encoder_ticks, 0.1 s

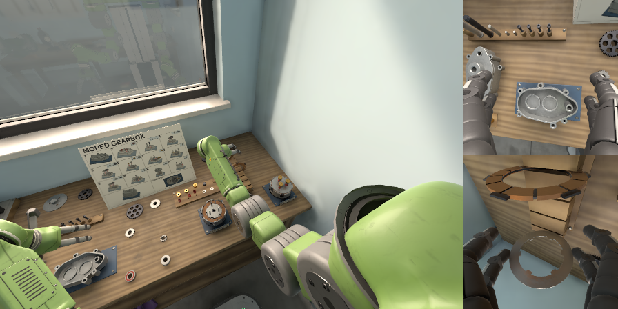R joints -4 24 24 53 121 95 60, 700 -276 90, 38 -47 -80, 1 86 -50, 114, tips 18 -65 147, 18 65 147, -18 54 149, -18 -54 148. L joints 26 -27 79 65 145 113 -152, 512 393 165, 40 15 -91, 3 -99 -15, 126, tips 18 74 147, 18 -74 147, -18 -74 147, -18 74 147. Torso joints 784. Base. Camera 108 -32 772, 63 -28 -72, -41 -91 0
2000,2318,2326,2648,3429,3125,2732,114,18,-65,147,18,65,147,-18,54,149,-18,-54,148,2341,1741,2948,2793,3701,3335,313,126,18,74,147,18,-74,147,-18,-74,147,-18,74,147,784,0,0,2048

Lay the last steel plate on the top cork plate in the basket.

1991,2304,2364,2662,3419,3184,2667,114,18,-65,147,18,65,147,-18,48,150,-18,-48,149,2341,1740,2948,2793,3701,3335,313,126,18,74,147,18,-74,147,-18,-74,147,-18,74,147,784,0,0,2048
